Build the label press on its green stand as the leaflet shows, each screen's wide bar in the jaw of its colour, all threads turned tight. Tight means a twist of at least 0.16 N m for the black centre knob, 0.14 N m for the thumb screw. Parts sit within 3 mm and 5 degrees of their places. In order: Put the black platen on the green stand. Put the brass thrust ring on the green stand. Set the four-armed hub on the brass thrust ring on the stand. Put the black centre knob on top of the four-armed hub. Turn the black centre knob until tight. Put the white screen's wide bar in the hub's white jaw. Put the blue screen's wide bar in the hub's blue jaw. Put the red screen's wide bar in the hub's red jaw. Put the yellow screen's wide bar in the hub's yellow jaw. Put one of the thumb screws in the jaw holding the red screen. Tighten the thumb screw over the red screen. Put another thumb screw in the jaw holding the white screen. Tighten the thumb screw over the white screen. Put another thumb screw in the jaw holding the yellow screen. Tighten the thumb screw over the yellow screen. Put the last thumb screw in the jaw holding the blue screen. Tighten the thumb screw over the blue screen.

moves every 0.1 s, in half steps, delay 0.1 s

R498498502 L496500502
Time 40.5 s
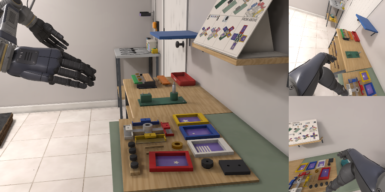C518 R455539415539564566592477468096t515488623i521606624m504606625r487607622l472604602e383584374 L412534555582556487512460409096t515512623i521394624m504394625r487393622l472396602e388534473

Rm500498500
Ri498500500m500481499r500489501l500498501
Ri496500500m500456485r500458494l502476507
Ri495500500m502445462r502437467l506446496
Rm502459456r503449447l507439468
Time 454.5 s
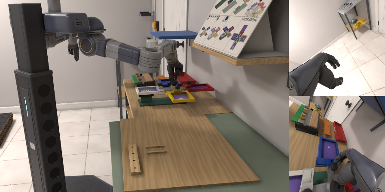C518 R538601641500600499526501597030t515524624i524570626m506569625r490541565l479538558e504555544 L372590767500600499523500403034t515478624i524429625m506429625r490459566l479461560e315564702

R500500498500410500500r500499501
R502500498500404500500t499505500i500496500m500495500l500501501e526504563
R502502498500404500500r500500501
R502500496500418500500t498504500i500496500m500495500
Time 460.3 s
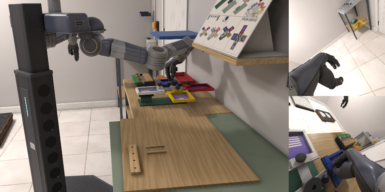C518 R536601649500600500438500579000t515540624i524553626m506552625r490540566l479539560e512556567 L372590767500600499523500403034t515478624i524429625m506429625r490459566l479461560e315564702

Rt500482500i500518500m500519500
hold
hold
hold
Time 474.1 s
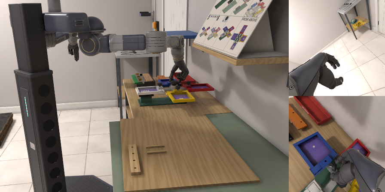C518 R540604639457590496581541541021t515522625i516572626m506544574r490540566l479539560e511537556 L372590767500600500523500403034t515478624i524429625m506429625r490459566l479461560e315564702

R500508498
R500504498
hold
hold
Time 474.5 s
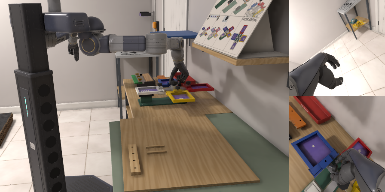C518 R540605639457590496581541541021t515522625i516572626m506544574r490540566l479539560e511538557 L372590767500600499523500403034t515478624i524429625m506429625r490459566l479461560e315564702

Rt500506500i500495500
Ri500494500
Rt500506500i500494500
Rt500506500i500493500
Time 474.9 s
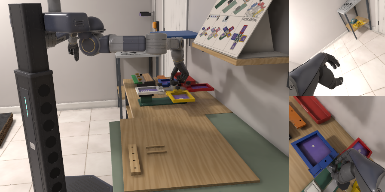C518 R540605639457590496581541541013t515527625i516567626m506544574r490540566l479539560e511538557 L372590767500600499523500403034t515478624i524429625m506429625r490459566l479461560e315564702

Ri500493500
Rt500503499i500495499
Rt501508497i501492497m500500498r500500498l500500499
Rt501513496i502488496m500500497r500500497l500500497
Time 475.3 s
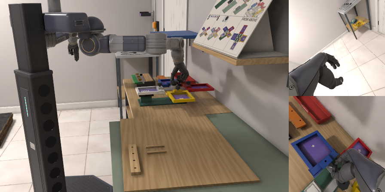C518 R540605639457590496581541541011t515528625i515564626m506544574r490540566l479539559e511538557 L372590767500600499523500403034t515478624i524429625m506429625r490459566l479461560e315564702

Rm500500497
Rt501513497m500500497r500500497l501500497
Rm500500497r500500497l501501497
Ri501488496m500500497r500500497
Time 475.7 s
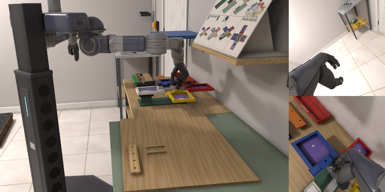C518 R540605639457590496581541541010t515529624i516564626m506544570r490540562l479539555e511538557 L372590767500600499523500403034t515478624i524429625m506429625r490459566l479461560e315564702

hold
Rm500500497r500500497l500500498
hold
hold
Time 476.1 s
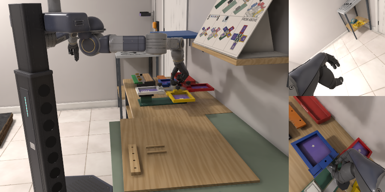C518 R540605639457590496581541541010t515529625i515564625m506544566r491540559l479540553e511538557 L372590767500600499523500403034t515478624i524429625m506429625r490459566l479461560e315564702

R498496498m500500497r499501498l500501498
R498494498
R498488498
R500482500m500501499r500502499l500501499
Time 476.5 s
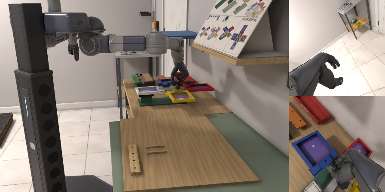C518 R540604639457590496581541541010t515529624i515564625m506544563r490541557l479541551e511538556 L372590767500600499523500403034t515478624i524429625m506429625r490459566l479461560e315564702

R500476500
R498474498
R498472498498496496500
R498472500497492492500
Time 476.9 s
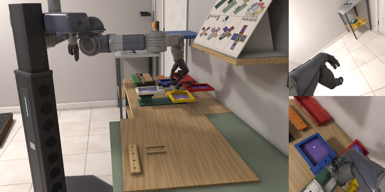C518 R540599639458591495581540542010t515529624i515564625m506545563r490542556l478542551e511535556 L372590767500600500523500403034t515478624i524429625m506429625r490459566l479461560e315564702

R495476505497488488500
R493484507496482484500e498476504
R493488509495478478500
R491492509493474475500
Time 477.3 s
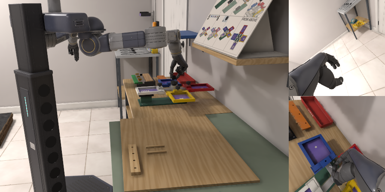C518 R540595640470595487580532551010t515529625i515564625m506545563r490542556l478542551e511530557 L372590767500600499523500403034t515478624i524429625m506429625r490459566l479461560e315564702

R491494507493474475500
R491496507493474475500
R491496509495474474500
R489498509495474474500
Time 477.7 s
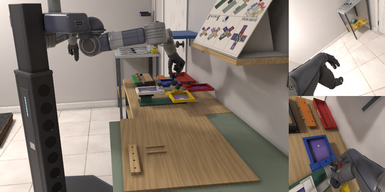C518 R539595642493597478573520565010t515529624i515564625m506545563r490542556l478542551e510527558 L372590767500600499523500403034t515478624i524429625m506429625r490459566l479461560e315564702

R489500509493474475500e502508504
R489500509493474475500e504516503
R489500509493474475500e502506504
R489500507493474475500e501494506
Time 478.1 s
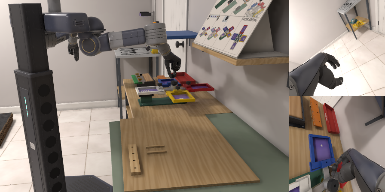C518 R537595644516595474562511578010t515529624i515564625m506545563r490542556l478542551e511528559 L372590767500600500523500403034t515478624i524429625m506429625r490459566l479461560e315564702

R489500507493472475500e499490506
R489500507493472475500
R489502507495474474500
R491502507495474474500
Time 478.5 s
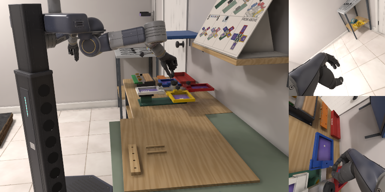C518 R536595646539588475546504588010t515529624i515564625m506545563r490542556l478542551e510527559 L372590767500600499523500403034t515478624i524429625m506429625r490459566l479461560e315565702

R493506505493474477500
R492508503493474475500
R492508503495474474500t500512497r500501500
R492508503495474476500
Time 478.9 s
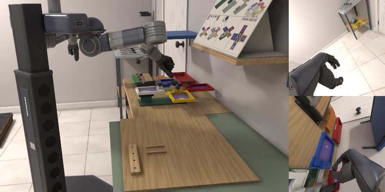C518 R535596648560578481528502596010t515529624i515564625m506545563r490542556l478542551e511528559 L372590767500600499523500403034t515478624i524429625m506429625r490459566l479461560e315565702

R492510501493476477500e502504500
R494508501494480481500
R494506501496486486500
R498504500499492492500
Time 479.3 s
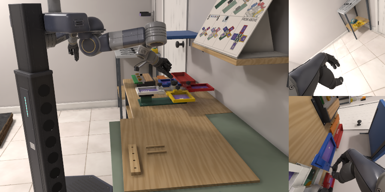C518 R535597649573568488514503599010t514529624i515564625m506545563r490543556l478542551e511529559 L372590767500600499523500403034t515478624i524429625m506429625r490459566l479461560e315564702

R500500498500496496500
R500498498
hold
hold
R500500498
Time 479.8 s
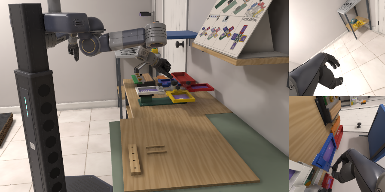C518 R535597649574566489512503599010t514529624i515564625m506545563r490543556l478542551e511530559 L372590767500600499523500403034t515478624i524429625m506429625r490459566l479461560e315564702

R500504498
R500506498
R500508498
R498508498
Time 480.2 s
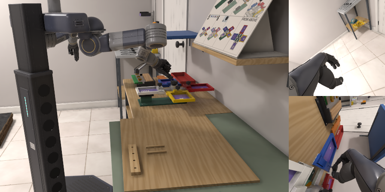C518 R535599649574566489512503599010t514529624i515564625m506545563r490543556l478542551e511531559 L372590767500600499523500403034t515478624i524429625m506429625r490459566l479461560e315564702

R498506498
R500506498
R500506498
R500506498
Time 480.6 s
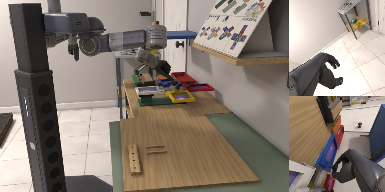C518 R535600649574566489512503599010t514529624i515564625m506545563r490543556l478542551e511532559 L372590767500600499523500403034t515478624i524429625m506429625r490459566l479461560e315564702

R500506498
hold
R498502498
hold
hold
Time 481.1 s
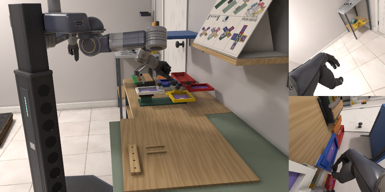C518 R535601649574566489512503599011t514528625i515564625m506545563r490543556l478542551e511533559 L372590767500600499523500403034t515478624i524429625m506429625r490459566l479461560e315564702

hold
Rt501510498i501491498
Rt500503499i500497499
Rt500499500i500501500
Rt500498500i500502500
Rt500497500i500503500
Rt500496500i500504500
Rt501495500i500505500m500499505r500498503l500498504
Ri500504500m500499506r500497504l500499503
